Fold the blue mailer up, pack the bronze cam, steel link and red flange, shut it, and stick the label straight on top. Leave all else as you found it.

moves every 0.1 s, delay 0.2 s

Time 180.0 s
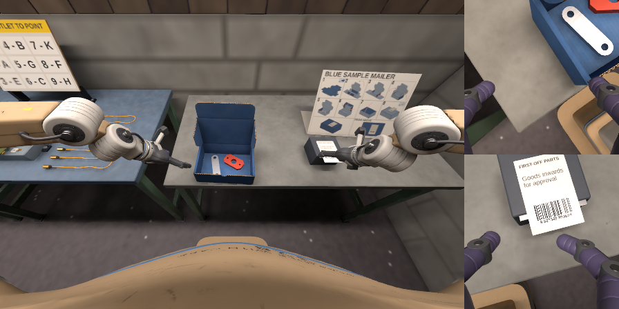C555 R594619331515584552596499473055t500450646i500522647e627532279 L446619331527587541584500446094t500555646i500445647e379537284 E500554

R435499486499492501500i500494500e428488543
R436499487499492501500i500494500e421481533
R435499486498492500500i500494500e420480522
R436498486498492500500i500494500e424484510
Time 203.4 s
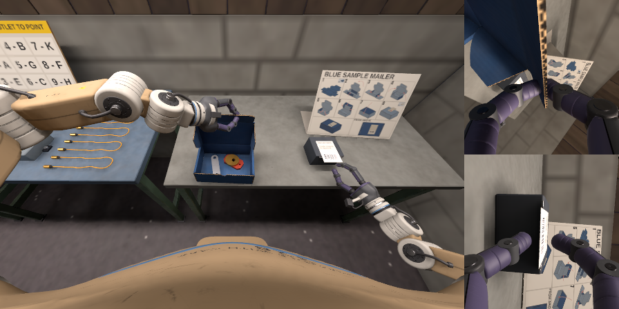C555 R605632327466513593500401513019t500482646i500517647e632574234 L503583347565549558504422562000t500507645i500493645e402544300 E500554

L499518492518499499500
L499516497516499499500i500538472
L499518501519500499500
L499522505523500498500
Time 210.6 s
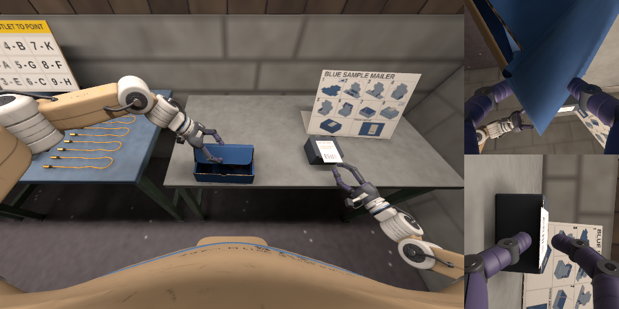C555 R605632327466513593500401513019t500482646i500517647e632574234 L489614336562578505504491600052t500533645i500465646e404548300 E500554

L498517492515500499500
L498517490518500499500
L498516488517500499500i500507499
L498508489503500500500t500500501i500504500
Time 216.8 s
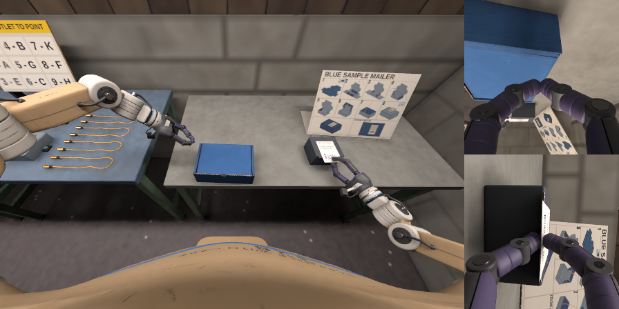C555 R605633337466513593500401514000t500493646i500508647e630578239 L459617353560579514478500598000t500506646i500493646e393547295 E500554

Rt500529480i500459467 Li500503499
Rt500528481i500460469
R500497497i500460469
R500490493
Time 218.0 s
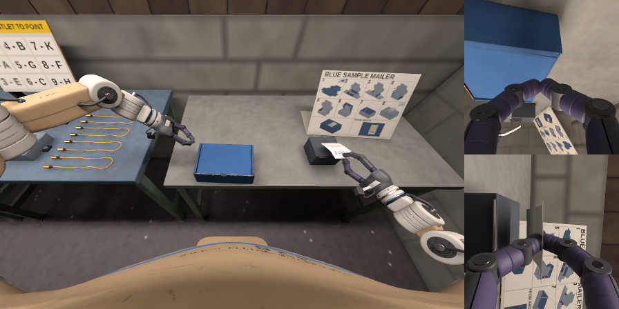C555 R603615330466513593500401514000t500495644i500505645e639561235 L459617353560579513478500598000t500506646i500492646e393547295 E500554

R458487500499500500500
R452487501
R450487501499500500500e492519507
R449487502499500500500
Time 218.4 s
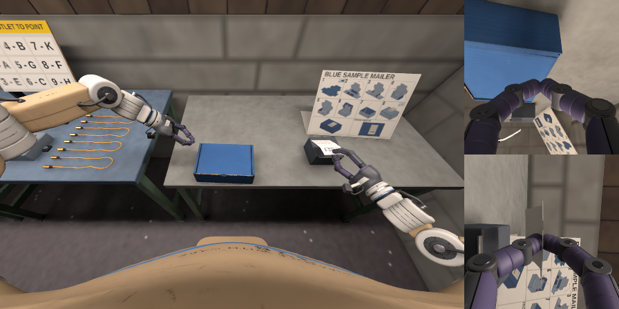C555 R589609330467515593500401515000t500495644i500505645e639560235 L459617353560579514478500598000t500506646i500492646e393547295 E500554

R449487502498500500500
R449487501
R450487501499500500500
R459489500499500500500
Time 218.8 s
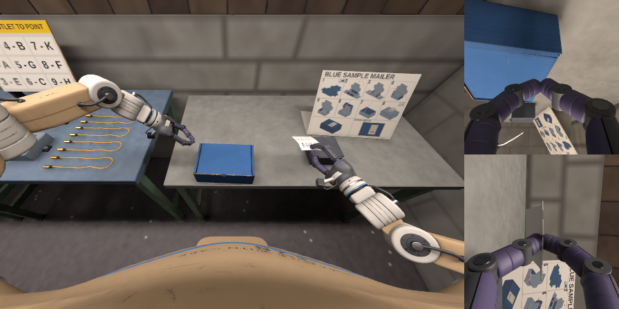C555 R567604332468516593500402517000t500495644i500505645e634571238 L459617353560579514478500598000t500506646i500492646e394547295 E500554

R469493500
R468500500499500500500
R460506501e462533509
R454510502499500500500e454534510
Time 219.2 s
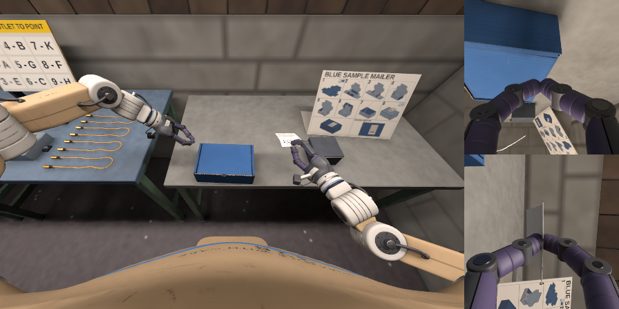C555 R551601332468518593500402519000t500495644i500505645e624585240 L459617353560579514478500598000t500506646i500492646e394547295 E500554

R450511501498500500500e448531508
R450510501498501500500e446526506
R450510501e445521506
R451510501499500500500e447515506
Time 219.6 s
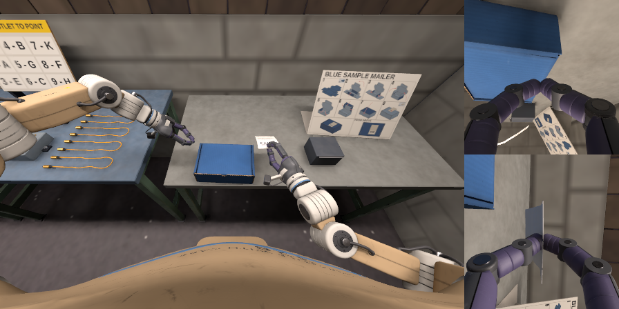C555 R530606333468520593500402521000t500495644i500505645e604600243 L459617353560579514478500597000t500506646i500492646e394547295 E500554

R449511501498500500500e447511506
R450511501e449505506
R454510501498500500500e453501506
R472505500
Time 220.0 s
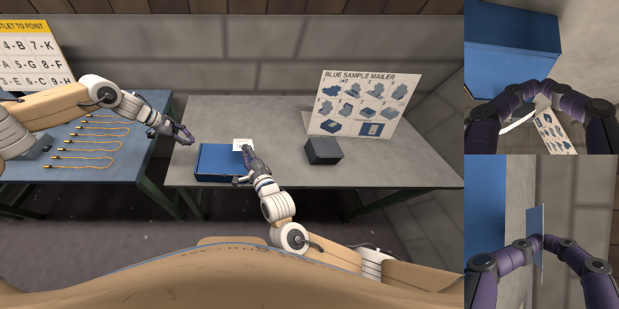C555 R508611335469521593500403522000t500495644i500505645e581607245 L459617353560579514478500597000t500506646i500492646e394547295 E500554

R491501499
hold
hold
hold
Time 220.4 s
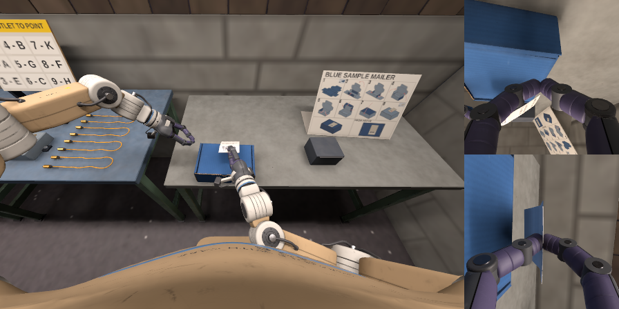C555 R498614335469522593500403524000t500495644i500505645e568607246 L460617353560579514478500597000t500506646i500492646e394547295 E500554

hold
L501499499
R502498498 L502498500
hold
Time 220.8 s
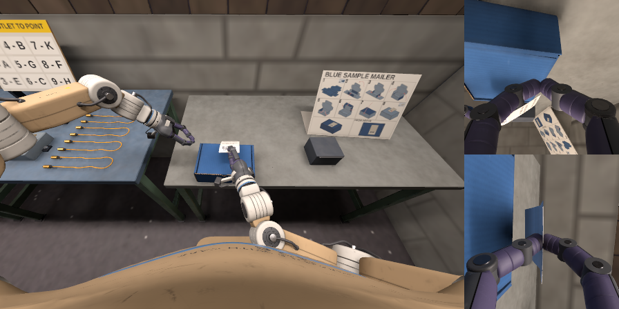C555 R498614335469523592500403524000t500495644i500505645e568607246 L459617353560579514478500598000t500506646i500492646e394547295 E500554

R502499499
hold
hold
R500504498499502501500 L514500498
R500510496 L527501497
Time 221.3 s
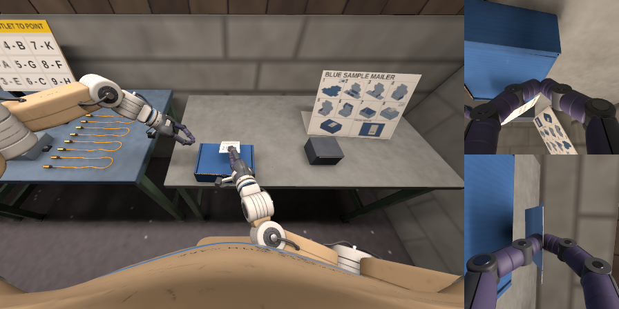C555 R499614335469523592500403524000t500495644i500505645e569607246 L460617353560579513478500598000t500506646i500492646e395547295 E500554

R500512495499502500500 L533501497
R500511494498502500500 L532501497
R500511492497501500500 L531501497
R500510491496500500500 L531501497
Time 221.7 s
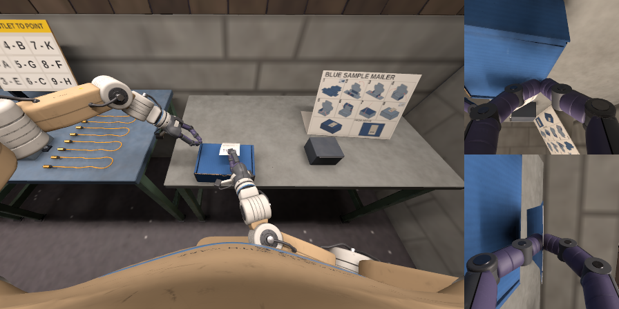C555 R498618334471524593501403525000t500495644i500505645e567608244 L469618353560579513478500598000t500506646i500492646e399548297 E500554

R501509491495500500500 L532502497
R501508492495500501500 L530502497
R500505494496500501500 L529503497
L529505497
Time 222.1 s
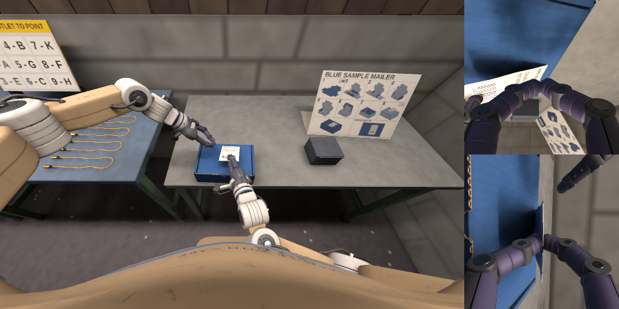C555 R498623331472529592502405531000t500495644i500505645e566608242 L482619352560579513478500598000t500506646i500492646e407550300 E500554

R501498499 L527510497
L523513496
L515513497
L505512498
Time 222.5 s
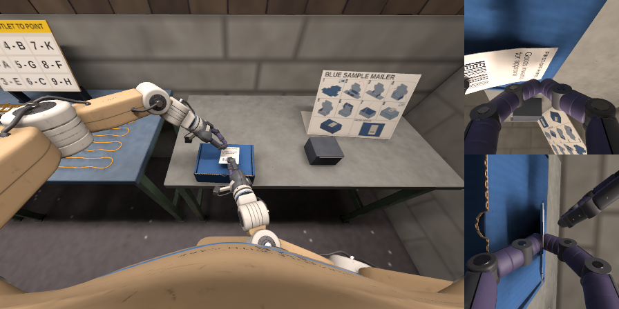C555 R498624330472532590502406534000t500495644i500505645e566608241 L494623352560579513478501598000t500506646i500492646e416553302 E500554

L500511499
R500499499t500520488i500468478 L500510499t500498499
Rt500507497i500488495 L500506498
Rt500499500i500501500 Lt500488494i500519490
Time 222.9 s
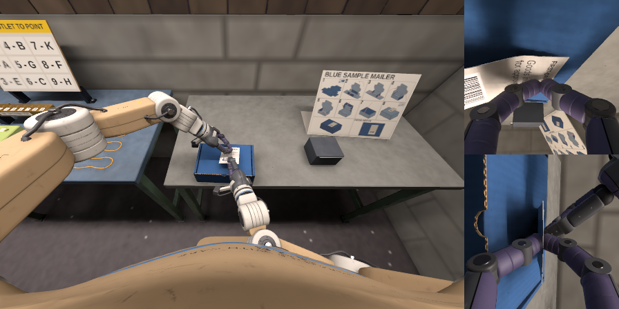C555 R498624330472532590502406534000t500495644i500505645e566608241 L498629351560579513478500598000t500506646i500492646e420556302 E500554

Rt500497500i500503500 Lt500477486i500533477
Rt500495500i500505500 Lt500472481i500540469
Rt500492501i500507500
Rt500491501 Lt500473482
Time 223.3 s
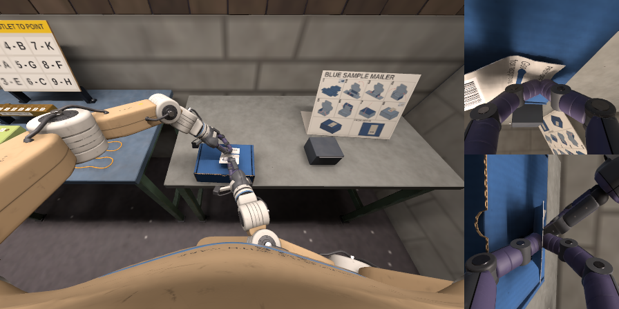C555 R498624330472532590502406534000t500493645i500507646e566608241 L498629352561578514478500597000t500504644i500494645e421557302 E500554

Rt500492501
Rt500494501 Lt500473482
Rt500495501
Lt500472482i500540470
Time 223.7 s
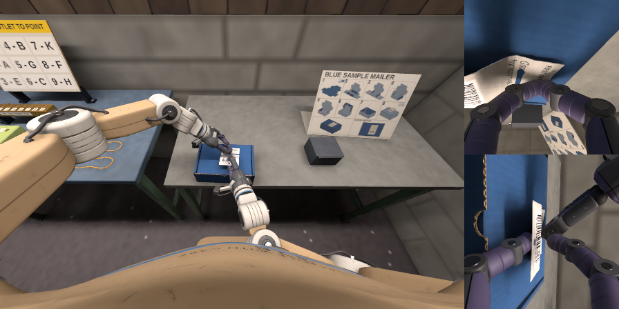C555 R498624330472532590502406534012t500485645i500513646e566608241 L498629352561578514478500597000t500503644i500494645e421557302 E500554

Rt500496501
hold
Rt500497502
hold
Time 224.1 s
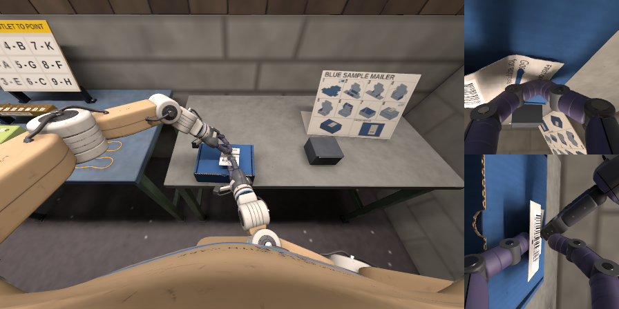C555 R498624330472532590502406534014t500483645i500514646e566608241 L498629352561578514478500597000t500503644i500494645e421557302 E500554

R500500498t500489501i500508501
R500498496t500487500i500510501
R500496492t500487499
R501496490501499499500t500490500i500504500
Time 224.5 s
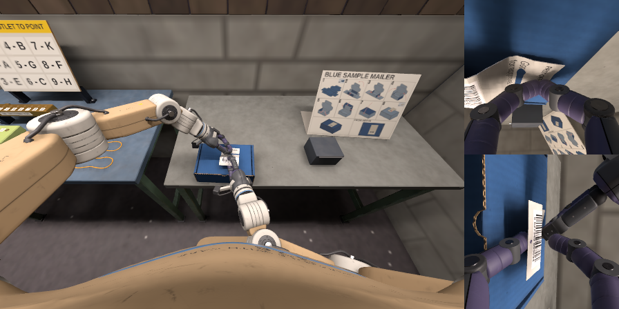C555 R498624330472532590502406534018t500481647i500516646e566608241 L498629352561578514478500597000t500503644i500494645e420557302 E500554

R502497489501498498500
R507496487501495496500t500498500
R511495485501492494500t500503500 L499502497t500473483i500540471
R515495483501490493500t500506500e533499501 L499495495500504501500t500482489i500530481
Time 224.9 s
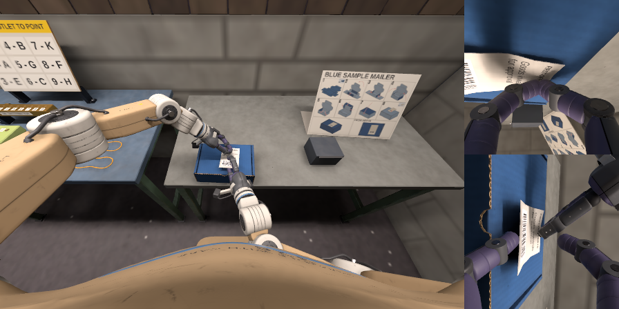C555 R498623326471532590500406534038t500469646i500523647e567608239 L498629352561578514478500597000t500503644i500493645e421557302 E500554

R517494484501490494500t500507500e537497503 L499487492500508501500t500501498i500508495
R525493485501490496500e547493504 L499484491500508501500t500514501i500490500
R533492487499490498500 L499488489500507500500t500515502i500488501
R540491487498489498500 L500490483500509500500
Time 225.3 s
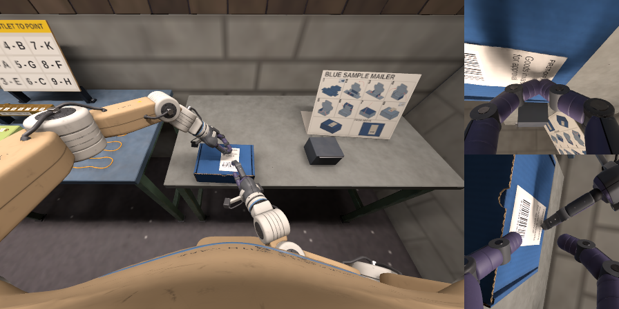C555 R504621319462535586487406532033t500473646i500523647e580608238 L497627350561579511483500599000t500504644i500494645e420555302 E500554

R544490487498488498500 L500490478500511500500t500505501
R546489487498487499500 L499493479499510500500
R543490488497487499500 L499495484499507500500
R526494492498492499500 L499498489500504500500
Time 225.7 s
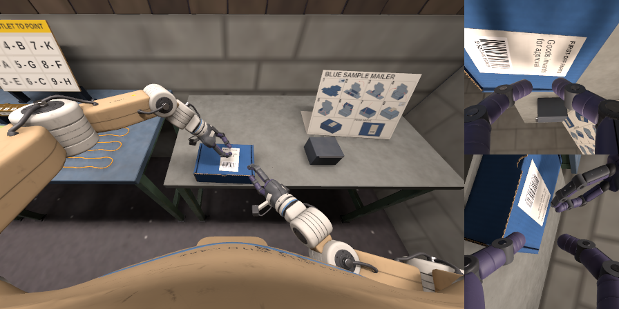C555 R520617314450538578479408531031t500476646i500523647e608598241 L497623343561579503496499600020t500519646i500483646e417552303 E500554

R510497496 L499500492500503500500
L498503493
L498506494
L499510495
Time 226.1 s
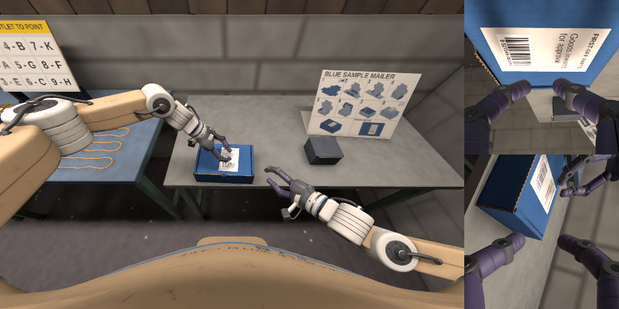C555 R532615310442541571474409531031t500476646i500523647e626581244 L497622338561579498504500600021t500519646i500482646e415551303 E500554

L499513495
R499499499 L499513496
L499512498
L499507499
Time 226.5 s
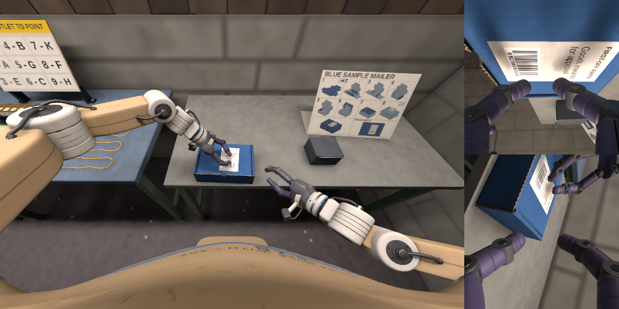C555 R532615310442541571474409531031t500476646i500523647e626581244 L497627336561579497504500600021t500519646i500482646e415554302 E500554

hold
hold
Lt500502501
hold
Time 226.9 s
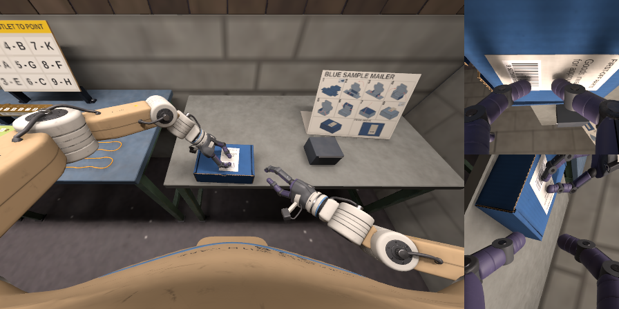C555 R532615311442541571474409531031t500476646i500523647e626581244 L497629337562579498504499600019t500518645i500482646e416556302 E500554

R498499499
Lt500503501
R498499499
Lt500503502
Lt500504502
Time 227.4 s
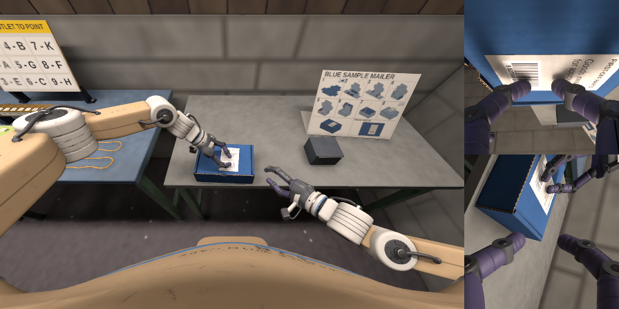C555 R531615311442541571474409531031t500476646i500523647e626582244 L497629337562579498504499600020t500518645i500482646e416556302 E500554

L498501498t500511502i500493500
L498491498t500523501i500484500
L497479498t500525500
L496477497t500512499e493485502
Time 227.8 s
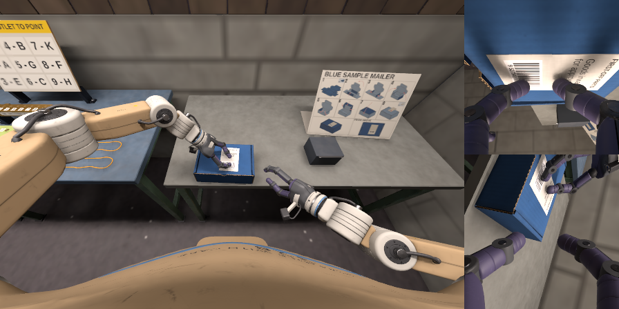C555 R531615311442541571474409531031t500476646i500523647e626582244 L497629336561579498505499600027t500522646i500479646e415556302 E500554

L492483496t500499499
L487487495t500494500
L481488492
L470487489
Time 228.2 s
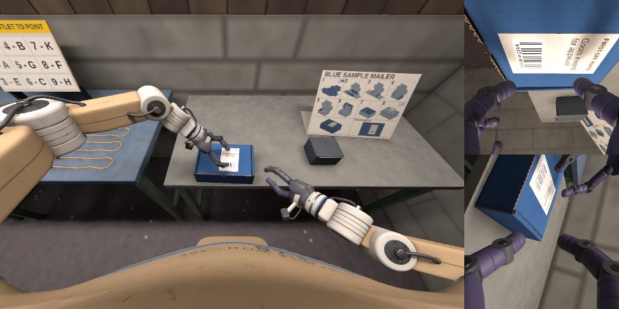C555 R531615311442541571474409531031t500476646i500523647e626582244 L494621335561579498504500600056t500538646i500466646e412551302 E500554

L462485487
L459483486
L458483485
L459484485
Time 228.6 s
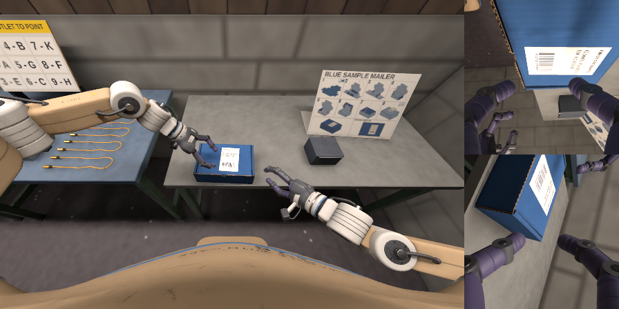C555 R531615311442541571474409531031t500476646i500523647e626582244 L481616331561579498504499600053t500535646i500466646e399548298 E500554

L462485485
L477490491
L492496496
hold
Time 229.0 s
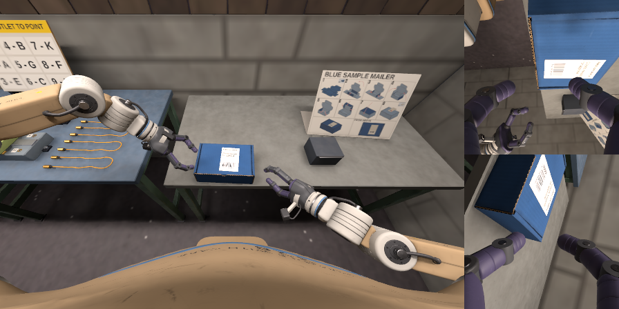C555 R531615311442541571474409531031t500476646i500523647e626582244 L464609325561579498504499600053t500535646i500466646e384544289 E500554

L501499499
hold
hold
hold
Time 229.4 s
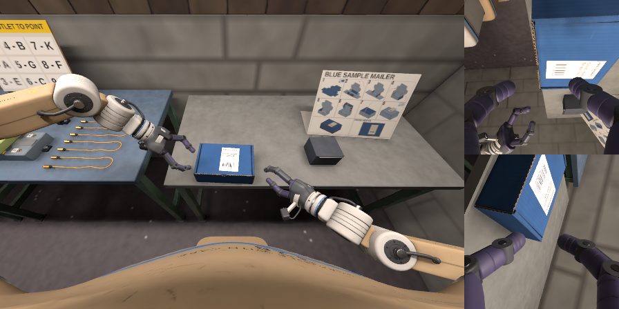C555 R531615311442541571474409531031t500476646i500523647e626582244 L464609325561579497504500600053t500535646i500466646e383544288 E500554

hold
hold
hold
hold
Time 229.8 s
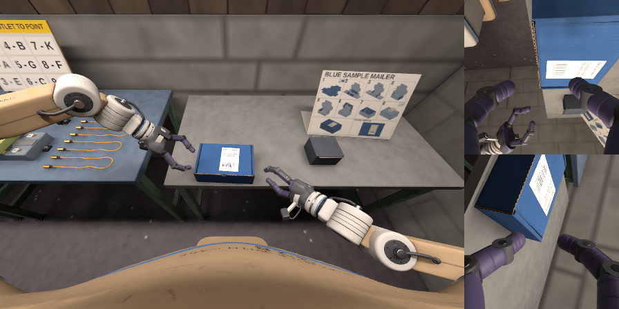C555 R531615311442541571474409531031t500476646i500523647e626582244 L464609325561579497504500600053t500535646i500466646e383544288 E500554

hold
hold
hold
hold
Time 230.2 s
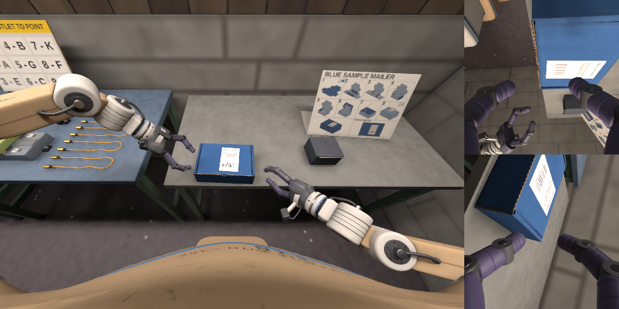C555 R531615311442541571474409531031t500476646i500523647e626582244 L464609325561579497504500600053t500535646i500466646e383544288 E500554

done
